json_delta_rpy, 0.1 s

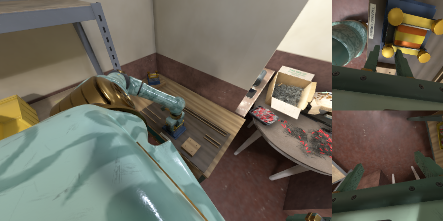R 371 -187 1086, 0 -1 -100, 0 100 -1, 110. L 319 400 926, 0 1 -100, 97 22 0, 33. Base. Head 60 48. Camera 63 68 1547, 34 58 -74, 86 -51 0

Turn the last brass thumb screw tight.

{"left": {"position": {"x": 0.2, "y": -0.4, "z": 0.8}, "rotation": {"roll": 0.2, "pitch": 0.1, "yaw": 12.6}}}
